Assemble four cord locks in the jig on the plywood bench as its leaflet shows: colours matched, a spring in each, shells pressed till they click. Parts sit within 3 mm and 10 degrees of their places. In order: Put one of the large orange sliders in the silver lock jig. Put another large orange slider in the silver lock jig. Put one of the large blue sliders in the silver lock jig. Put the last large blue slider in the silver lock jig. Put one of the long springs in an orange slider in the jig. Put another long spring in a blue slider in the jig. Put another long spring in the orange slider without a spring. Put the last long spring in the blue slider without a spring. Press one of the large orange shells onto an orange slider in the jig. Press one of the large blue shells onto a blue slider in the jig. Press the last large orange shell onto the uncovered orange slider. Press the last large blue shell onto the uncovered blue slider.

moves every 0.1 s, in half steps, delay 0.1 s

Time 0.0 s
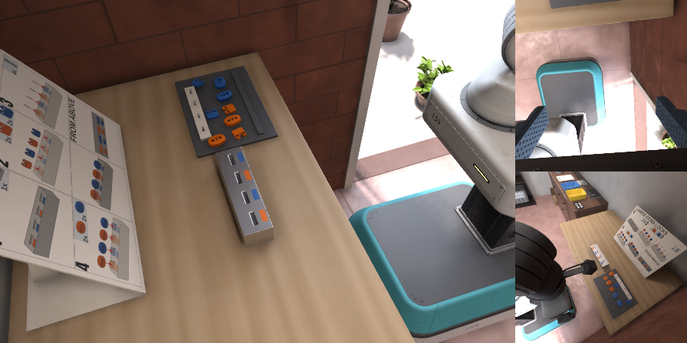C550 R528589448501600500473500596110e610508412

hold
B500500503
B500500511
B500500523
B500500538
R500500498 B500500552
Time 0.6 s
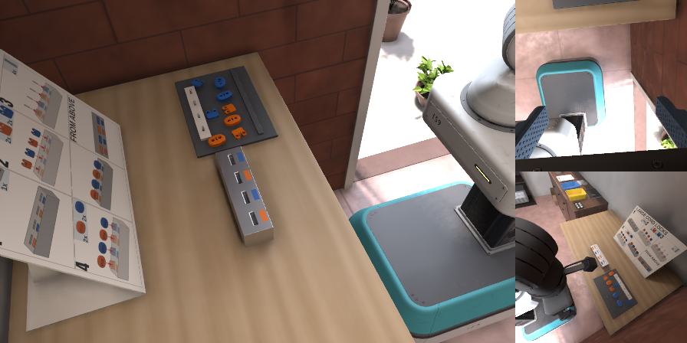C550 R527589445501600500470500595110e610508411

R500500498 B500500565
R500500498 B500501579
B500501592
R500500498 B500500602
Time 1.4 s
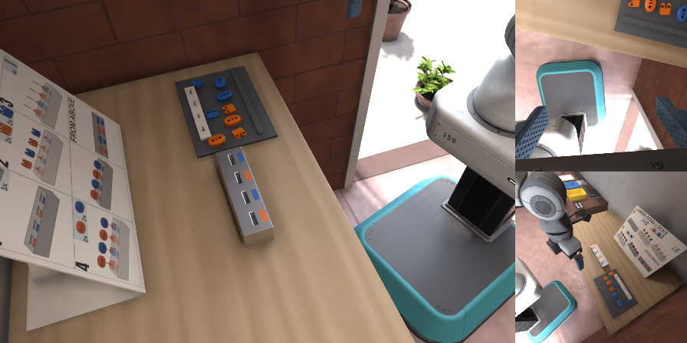C550 R522589410500600501440500580110e612508406

B501503623
B501504620
B499501613
B499502607
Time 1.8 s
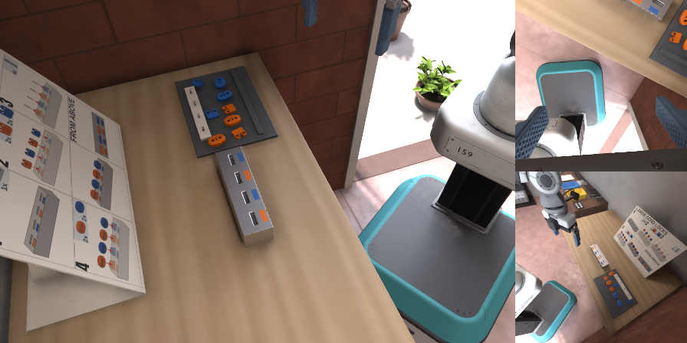C550 R526589384500600501423500563110e614508402

B502505592
B500502579
R495500511 B497502564
B499505549
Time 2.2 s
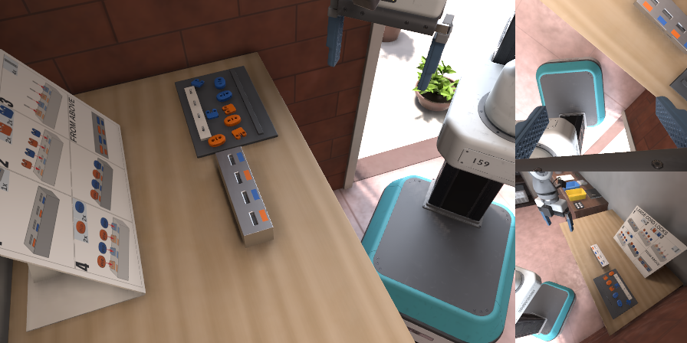C550 R533589365500600501412500547110e616508400

B498505539
R498500502500502500500 B499504528
R499500506 B504506519
B513505514
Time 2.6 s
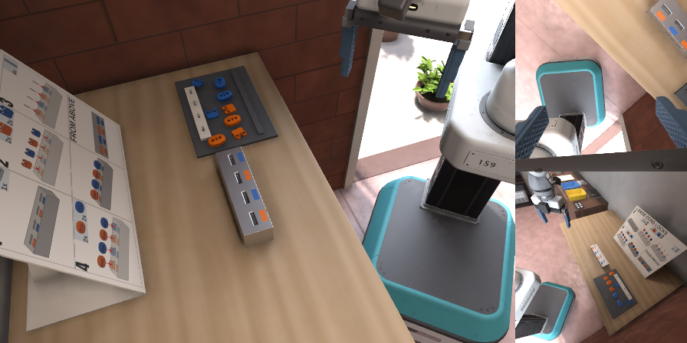C550 R537589359500600501409500541110e617508399

R498502500 B522505512
B532504508
B541503504
B548502504
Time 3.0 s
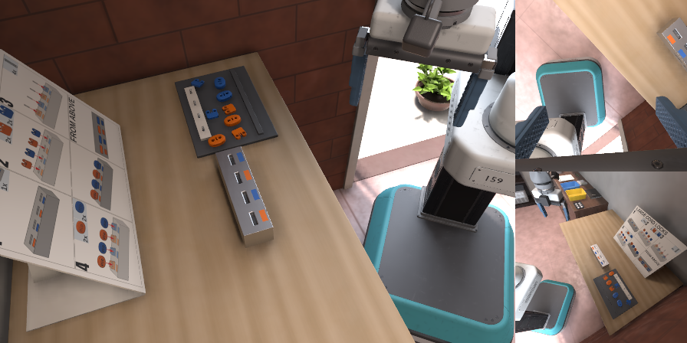C550 R537589345500600501407500536110e616508391

B552502507
B554501510
B555501513
B553501513
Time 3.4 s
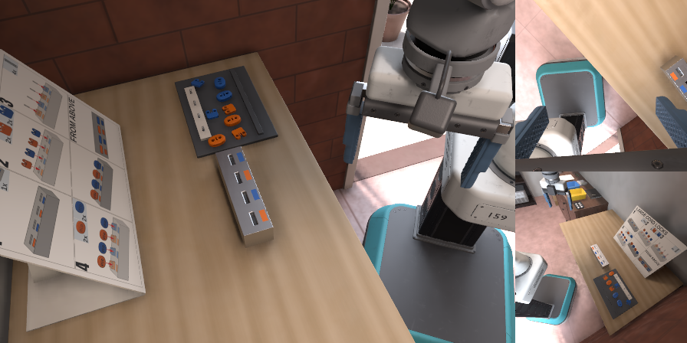C550 R532589321500600501405500533110e609508371

B549501514
B544501512
B536502509
B527502504
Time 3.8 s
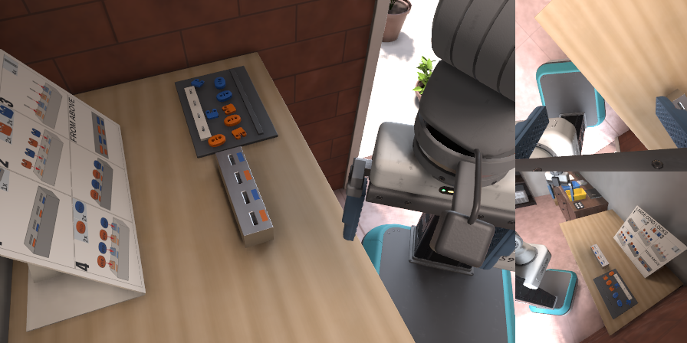C550 R529589299500600501404500528110e603508352

R500498502 B517502499
hold
hold
hold
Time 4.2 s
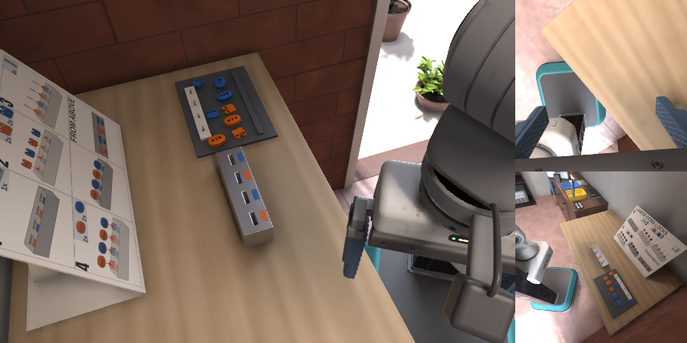C550 R528589292500600501404500527110e601508344

hold
hold
hold
B500500500
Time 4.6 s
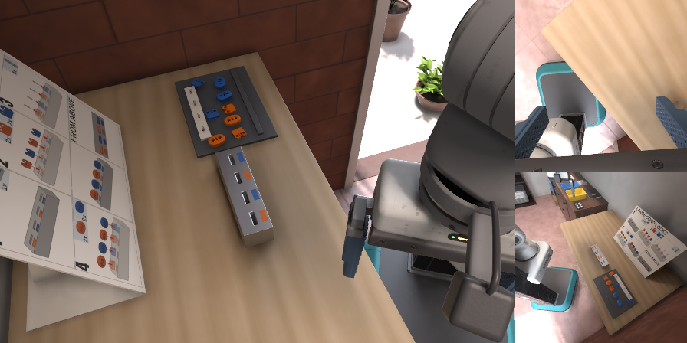C550 R527589292500600501404500527110e601508344

R500494500e500494500
R500480498e500480500
R500460500e500464500
R500448502e502456502
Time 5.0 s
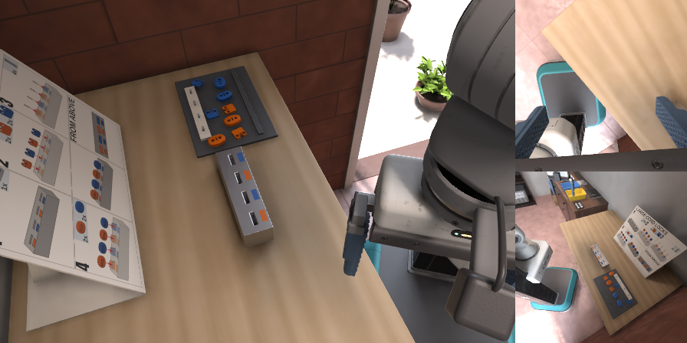C550 R527586292500600501404500527110e601507344

R500446500e502454502
R500450500e500454500
R500456500e500454500
R500470500e498456498
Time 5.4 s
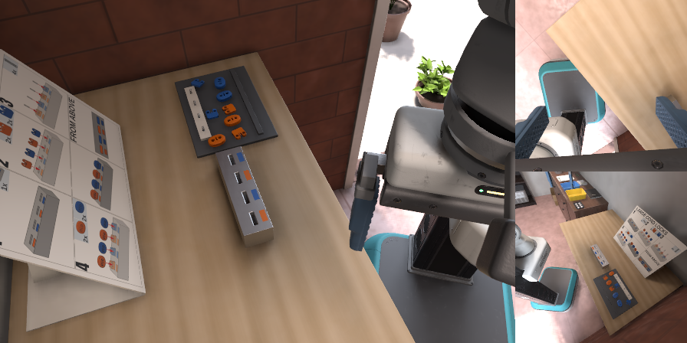C550 R528576292500600501404500527110e602498344

hold
hold
hold
hold
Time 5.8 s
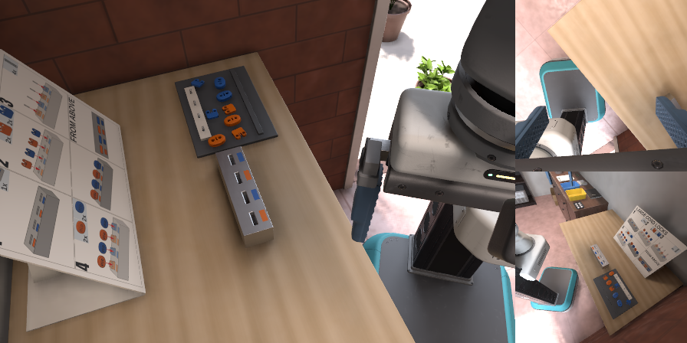C550 R528573292500600501404500527110e601492344

hold
R491516525502524504500
R481534550507548507500
R473548573507568511500
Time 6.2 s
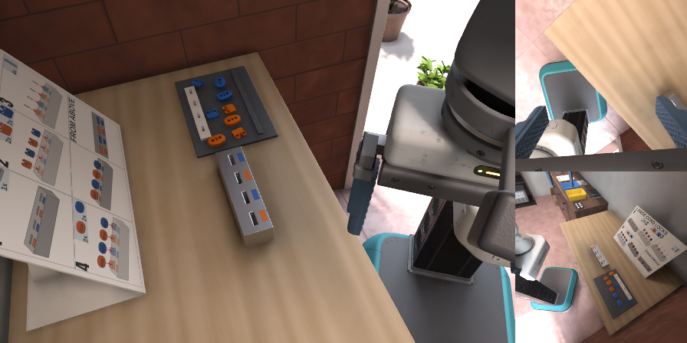C550 R526575295499600502407498537110e601492344

R470554581508578515500
R471558589508582517500
R471558591508582517500
R471558591506582519500
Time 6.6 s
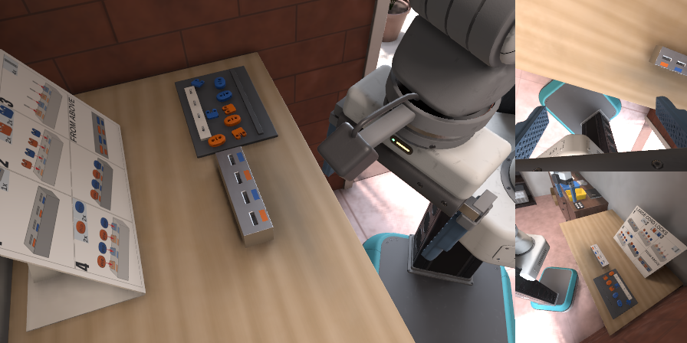C550 R521586312491599510439487579110e602492345

R473558591506582521500
R475558591504582524500
R475558591504582524500
R473558593503580526500
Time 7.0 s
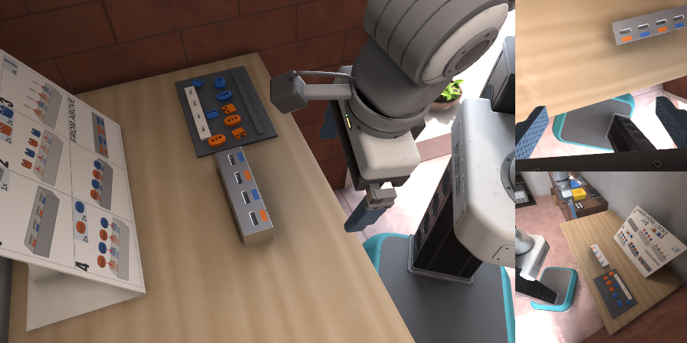C550 R516598330485597520494479598110e599492345

R475556593501578528500
R477554593499576530500
R479552593499576530500
R479550587499570528500
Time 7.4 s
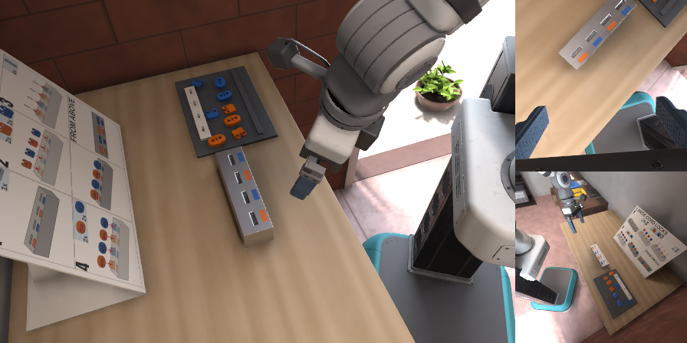C550 R511610349480594529549484586110e592493344

R482544580499564526500
R485536568498554524500
R490528555498542520500
R493516533499524512500
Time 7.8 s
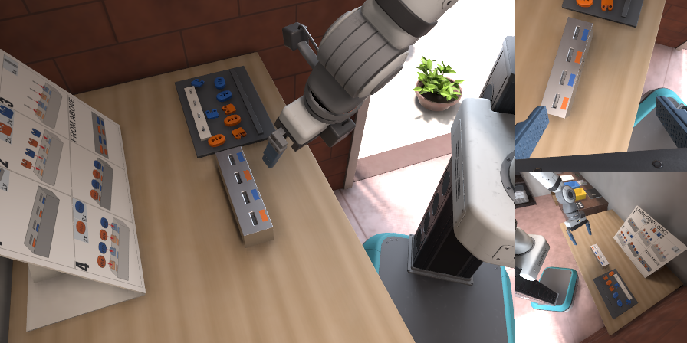C550 R508618364478591536582497557110e582495345

R497506514500510504500
hold
hold
R482508524496502496460
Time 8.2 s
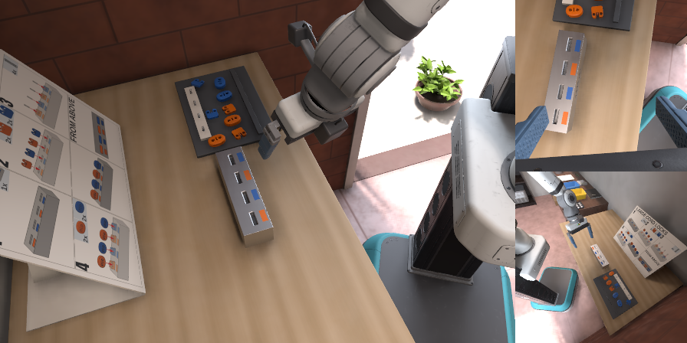C550 R507620367478590537586500551110e579495346

R467516550491504493460
R453528575489506491460
R450532583487506489460
R453536587487506489460
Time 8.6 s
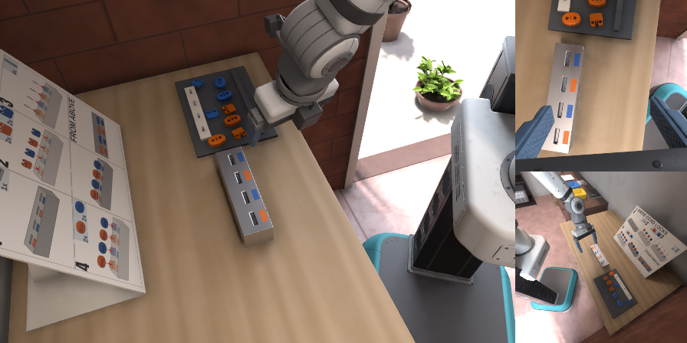C550 R500624377484593532588499548094e572498350

R453540589487504491460
R455544589487504493460
R457548587487502495461
R460556582487500495500
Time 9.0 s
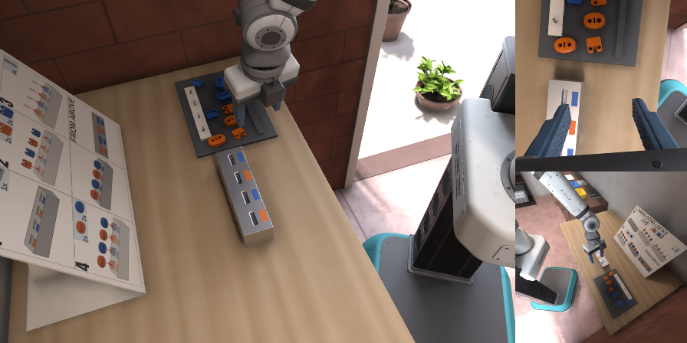C550 R491632395491597523589498546058e557505361

R463564574485498495500
R467572556485496495500
R474578537487494495500
R482574520490492497500
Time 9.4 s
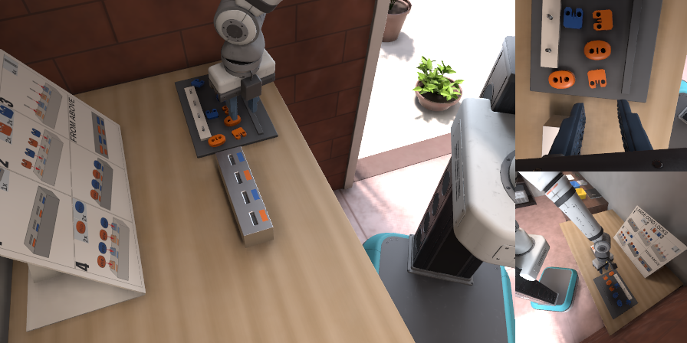C550 R484646409494599513588499547033e545517373

R487562511492492499500
R492536505
R496512500498498500500
hold
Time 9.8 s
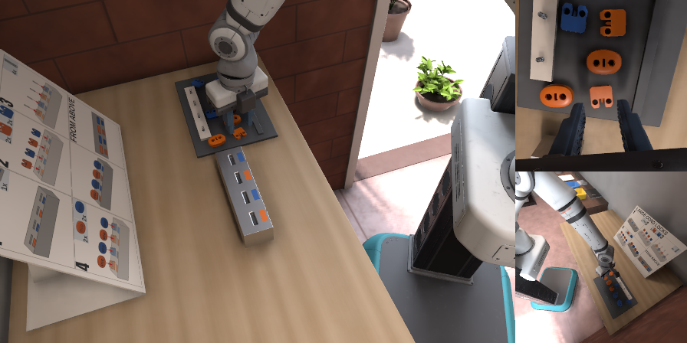C550 R481656411495600508586500551033e537526380

hold
R500500500
R502510500
R502530500
R502538502
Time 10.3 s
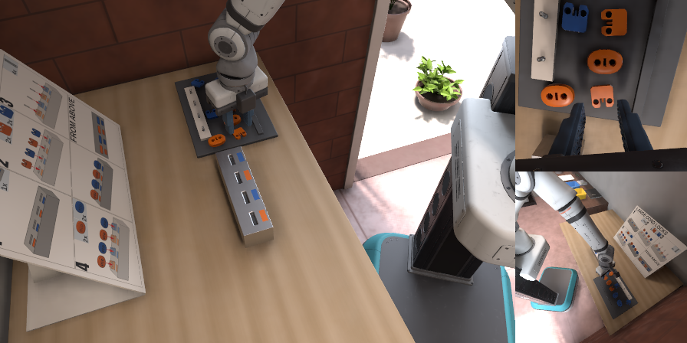C550 R481657411495600508586500551033e537527380

R502530502
R500514500
hold
R500504498
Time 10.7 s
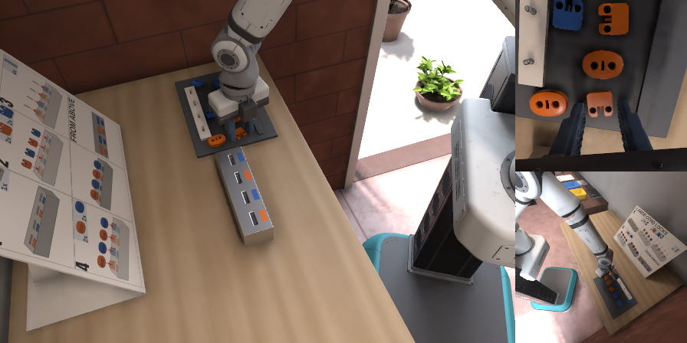C550 R482663411495600508586500551033e534530381

hold
R502500500500498500486
R500500500
hold
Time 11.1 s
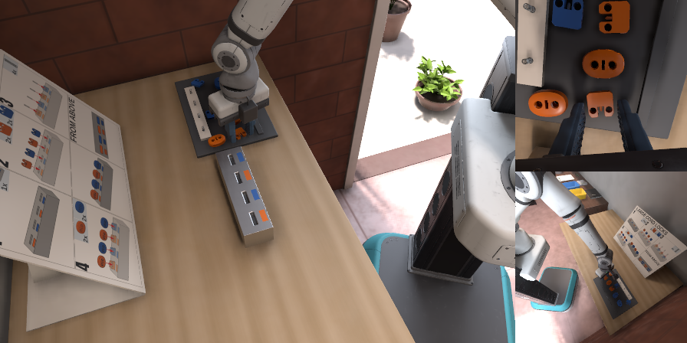C550 R482663411495600508586500551033e534530381

hold
hold
hold
hold
hold
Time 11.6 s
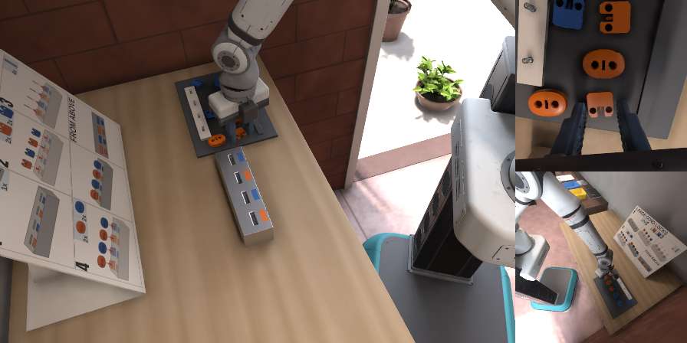C550 R482663411495600508586500552027e534530381

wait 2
R500496500
R500490500500500500490
R500480500
R500470500
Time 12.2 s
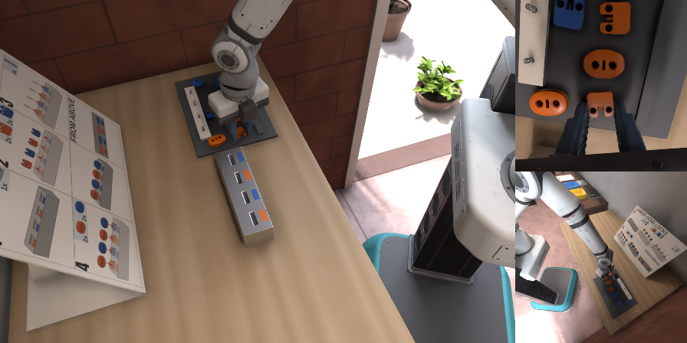C550 R482662411495600508586500552025e535530381

R500472500
R500484500
hold
hold
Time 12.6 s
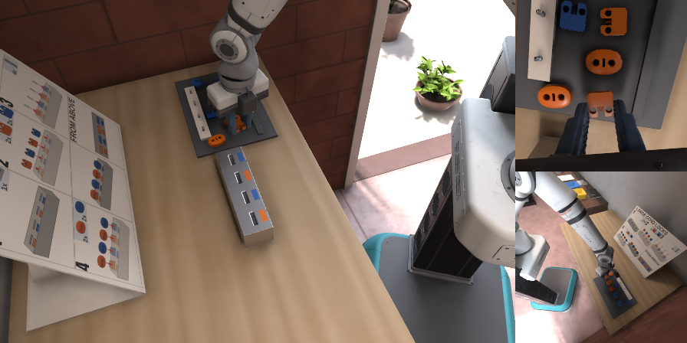C550 R482657411495600508586501552025e537527380

hold
hold
R500486496490518503500
R499472492479536506500
R499460490469546509500
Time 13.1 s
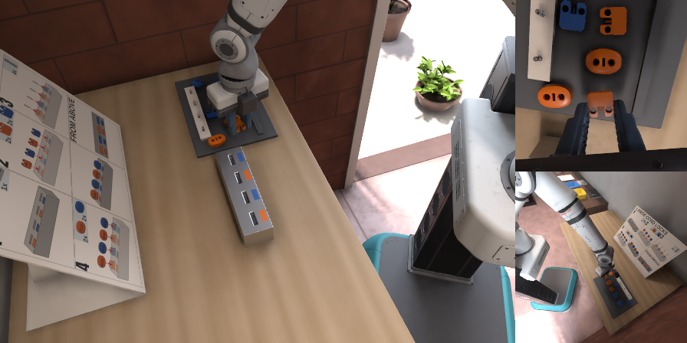C550 R482657411495600506587502549025e537527380

R497458486465548512500
R497458486463548512500
R499458486463548510500
R498460484461546510500
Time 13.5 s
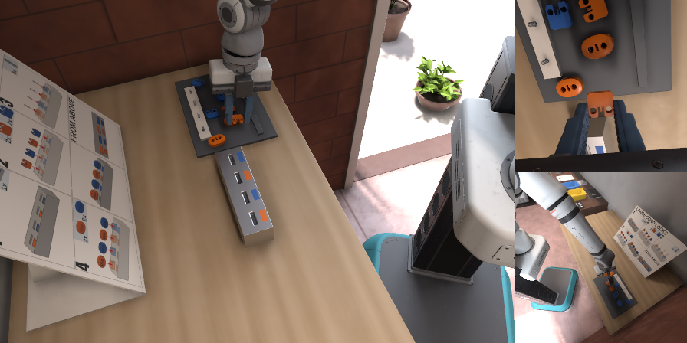C550 R481649408486598486598516515025e543523383

R498462482459544510500
R498466480459540512500
R498470478459538512500
R499474474459534514500
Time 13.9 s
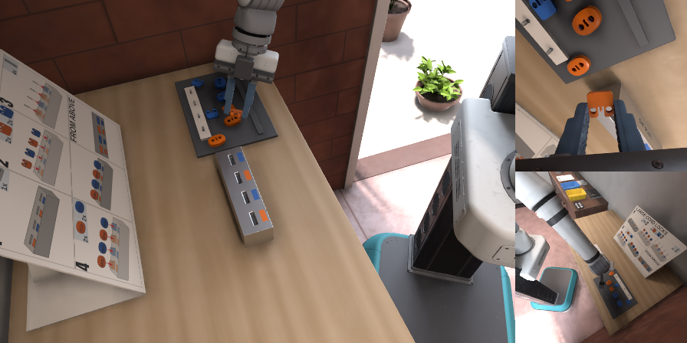C550 R481641404472590466595522479025e548520387

R499478470459532514500
R499482468461532514500
R498486464461530516500
R502490458462528518500
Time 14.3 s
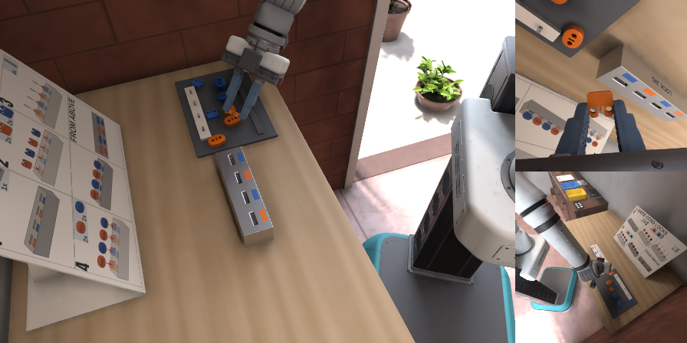C550 R481637399455575452585520451025e551520390

R501492456464528520500
R501496454464528520500
R503498451466528522500
R503502451468528521500
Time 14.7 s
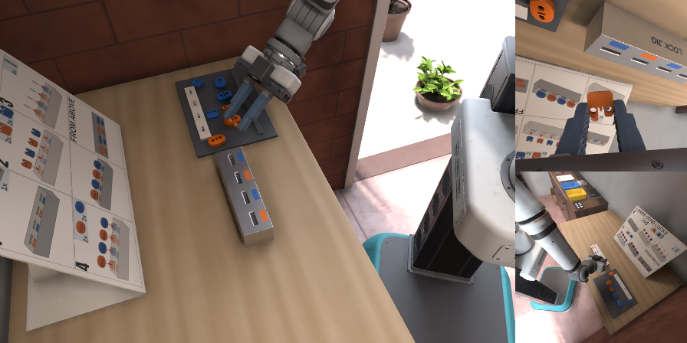C550 R481635390436555446571515431025e551521392

R503506453470530521500
R502518460472530523500
R501530468474530523500
R502536476478528522500
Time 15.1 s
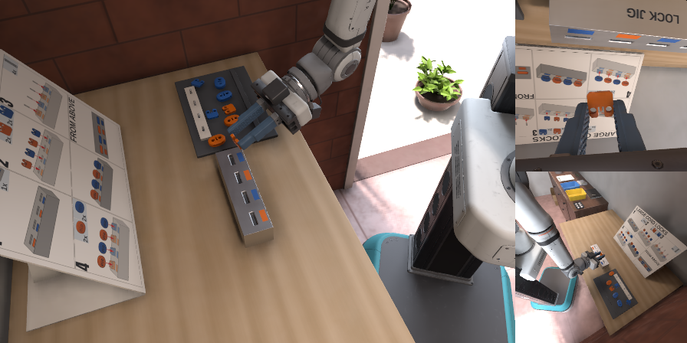C550 R481636380419532452553508416025e546527394

R500536480482528520500
R498534484484526518500
R499532486486522516500
R499520492491514511500
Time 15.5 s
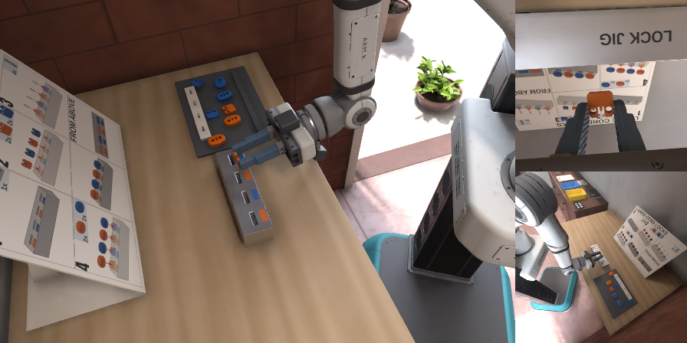C550 R481643376407514466535502406025e534542397

hold
hold
hold
hold
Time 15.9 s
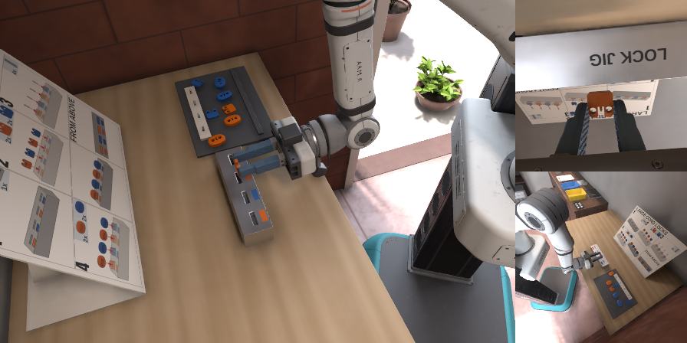C550 R481646375405509471529500404025e530548396

R500506498502500500500
R500510496
R500514496
R500512498
R500510500
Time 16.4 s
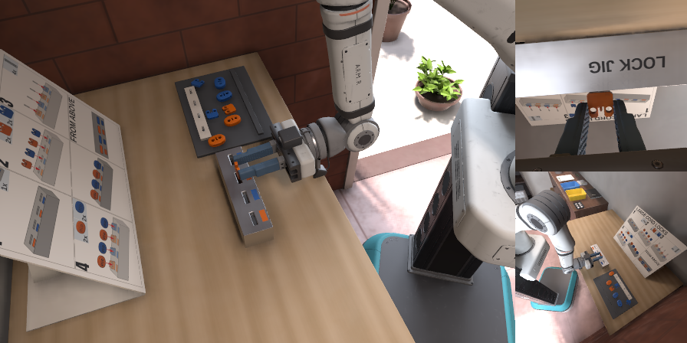C550 R481648375405509471529501404025e529550396

R500510500
R500510500
R500512500
R500510500
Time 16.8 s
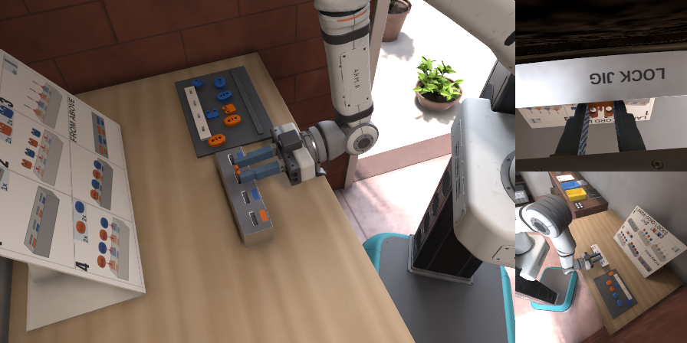C550 R481650375405509471529501404025e528552397

R500508500
R500504500
hold
hold
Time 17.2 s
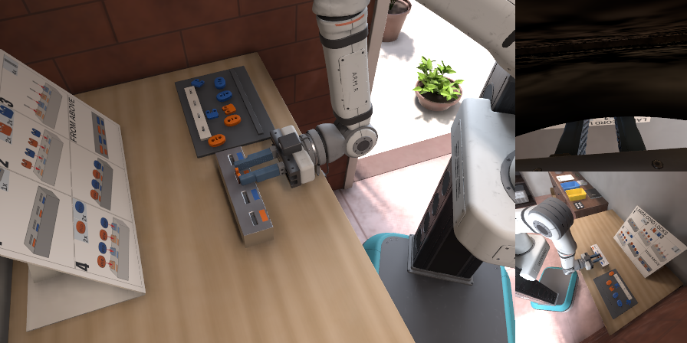C550 R481651375405509471529501404025e527554397

hold
R500500500500500500510
R500500500500500500506
hold
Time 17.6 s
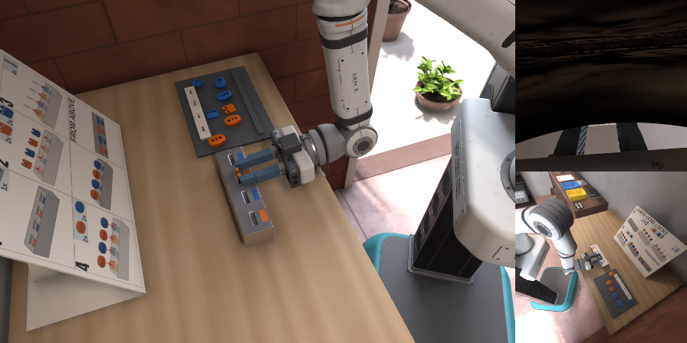C550 R481651375405509471529501404031e527554397

hold
R502496500
R504490502
R510480503
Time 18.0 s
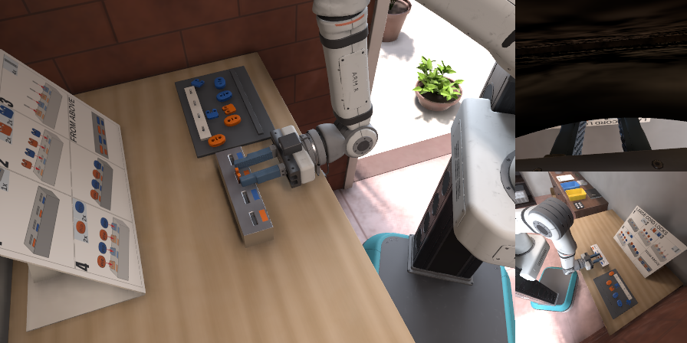C550 R481651375405509471529501404031e527554397

R519468506
R519460510503498494500
R516458514508496479500
R508458519511492467500
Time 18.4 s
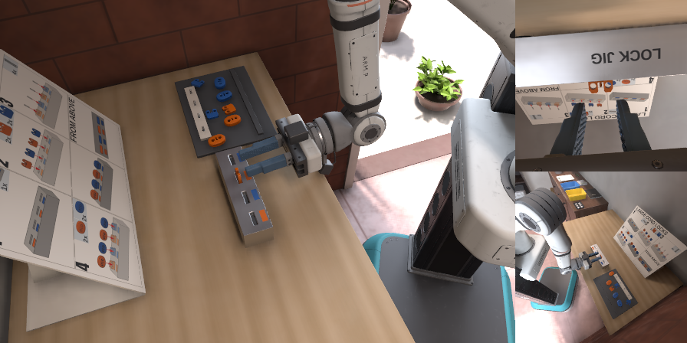C550 R484645376405512471530501404031e532547398

R504460522512490463500
R503466528514490460500
R500474536514492460500
R498482542514494460500
